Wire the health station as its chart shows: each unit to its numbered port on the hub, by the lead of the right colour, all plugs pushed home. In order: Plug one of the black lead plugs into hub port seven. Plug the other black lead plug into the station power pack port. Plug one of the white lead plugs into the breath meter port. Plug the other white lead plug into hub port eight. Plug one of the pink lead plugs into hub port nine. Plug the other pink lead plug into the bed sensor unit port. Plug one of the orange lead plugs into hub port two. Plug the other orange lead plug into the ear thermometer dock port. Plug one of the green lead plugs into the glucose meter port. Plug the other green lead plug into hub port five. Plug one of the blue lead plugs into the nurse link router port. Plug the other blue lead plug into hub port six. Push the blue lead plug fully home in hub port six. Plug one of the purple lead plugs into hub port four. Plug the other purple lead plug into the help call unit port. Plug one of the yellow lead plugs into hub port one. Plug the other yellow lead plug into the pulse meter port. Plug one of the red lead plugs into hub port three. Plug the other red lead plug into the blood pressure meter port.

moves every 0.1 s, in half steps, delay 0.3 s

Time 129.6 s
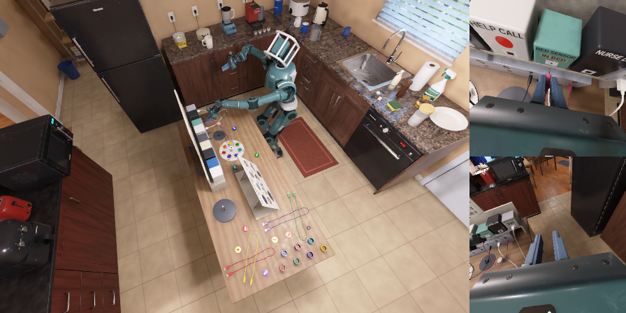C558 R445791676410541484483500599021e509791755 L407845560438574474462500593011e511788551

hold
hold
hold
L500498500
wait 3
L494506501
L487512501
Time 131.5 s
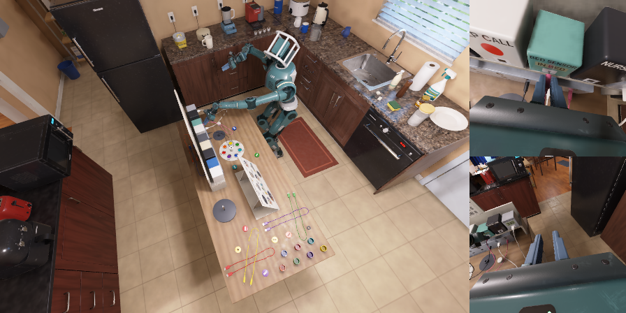C558 R445791676410541484483500599021e509791755 L401847559438575475462500593011e507793560

L484498493
hold
hold
L493498497
L497500499499502505514
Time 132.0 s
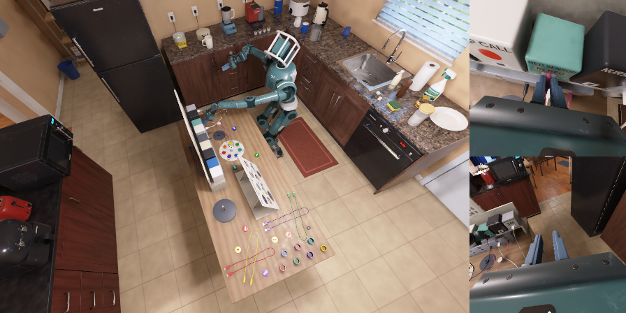C558 R445791677410541484483500599021e509791755 L399847558440576475462501593011e506795564

L497500499500500504510
hold
hold
L503498501
L508490502
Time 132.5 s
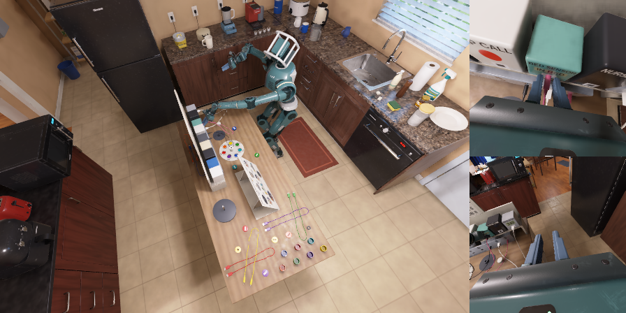C558 R445791676410541484483500599021e509791755 L399847558438574475462500593025e507794562

L515476505
L521452508501502502500
L524428509499500503500e520442464
L518400506497500507500
L512382504496500509500
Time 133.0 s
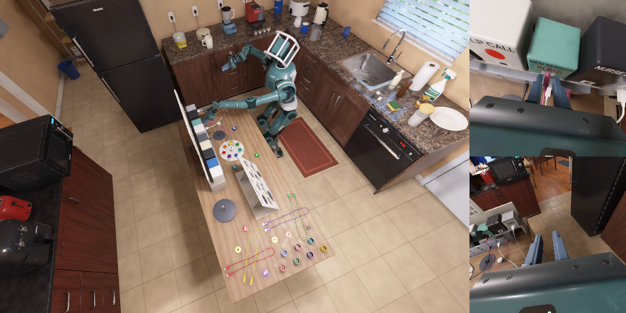C558 R445791676410541484483500599021e509791755 L402841559437574475463499593021e509789555

L510374501496500509500
L510372501496500509500e519442493
L507372500496500509500e519442500
L508370502497500511500e516446504
L508372502496500512500e517450508
